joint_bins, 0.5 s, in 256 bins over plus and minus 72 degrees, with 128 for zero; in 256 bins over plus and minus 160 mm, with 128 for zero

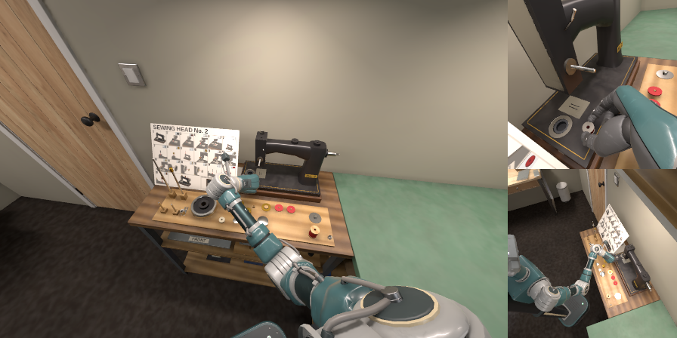R joints 26 1 -21 85 -45 -98 131, 626 -197 89, 67 -21 -71, -30 -95 -1, 7, tips 15 32 124, 15 63 126, 6 44 68, -10 41 61, -21 40 55. Torso joints 728. Base. Head -21 44. Camera 130 -31 653, 68 -25 -69, -35 -94 0

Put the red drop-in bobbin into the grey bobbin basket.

137 127 131 108 128 136 136 0 128 128 128 128 128 128 128 128 128 128 129 127 128 128 128 128 128 128 128 128 128
